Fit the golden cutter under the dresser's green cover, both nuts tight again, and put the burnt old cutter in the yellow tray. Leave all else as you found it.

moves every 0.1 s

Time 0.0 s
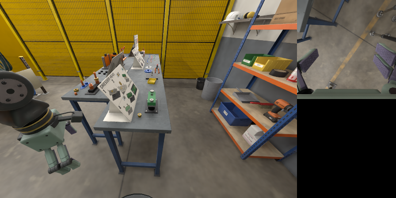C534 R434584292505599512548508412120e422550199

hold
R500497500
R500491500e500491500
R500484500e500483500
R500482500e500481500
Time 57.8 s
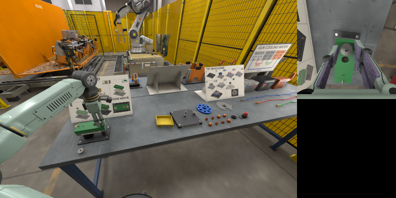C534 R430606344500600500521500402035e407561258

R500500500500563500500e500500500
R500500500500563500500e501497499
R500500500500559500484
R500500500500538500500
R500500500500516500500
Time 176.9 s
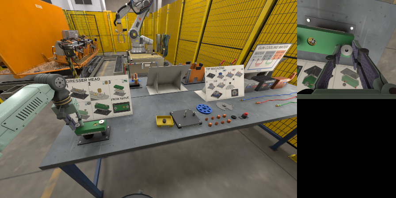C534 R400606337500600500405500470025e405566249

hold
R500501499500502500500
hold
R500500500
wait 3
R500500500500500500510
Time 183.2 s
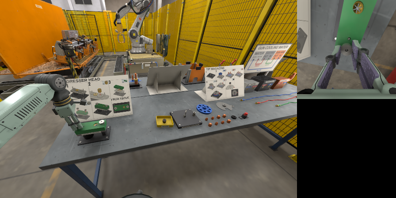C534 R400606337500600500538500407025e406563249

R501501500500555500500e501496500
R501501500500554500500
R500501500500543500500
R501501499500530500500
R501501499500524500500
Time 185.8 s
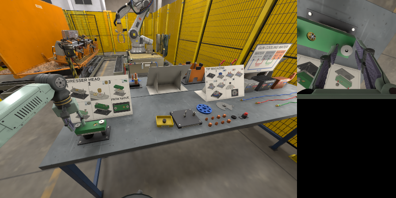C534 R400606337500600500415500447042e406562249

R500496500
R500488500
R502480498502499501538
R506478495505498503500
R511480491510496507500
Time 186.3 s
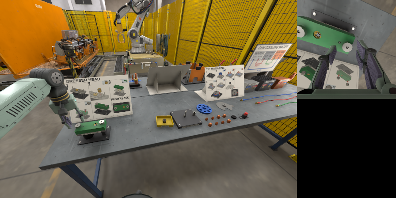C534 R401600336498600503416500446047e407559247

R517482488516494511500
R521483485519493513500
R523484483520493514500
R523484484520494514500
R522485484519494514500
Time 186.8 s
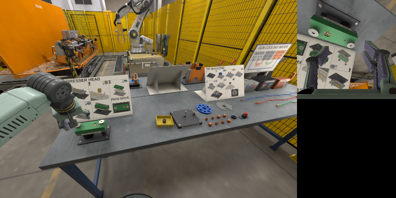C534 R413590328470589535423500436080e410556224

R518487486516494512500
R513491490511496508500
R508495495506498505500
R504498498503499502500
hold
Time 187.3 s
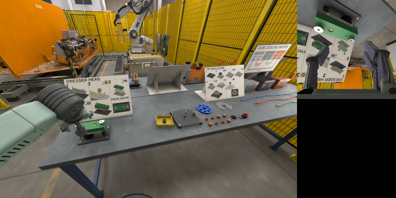C534 R418587325458579545427500432080e413555214

hold
hold
hold
hold
hold
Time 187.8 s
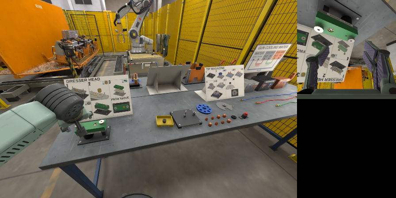C534 R418587325458579545427501432080e413556214

hold
hold
hold
hold
hold
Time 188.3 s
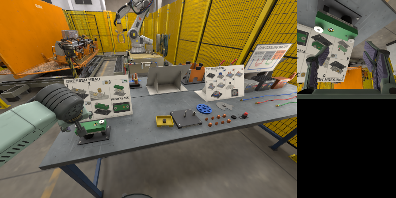C534 R418587325458579545427501432080e413556214

done
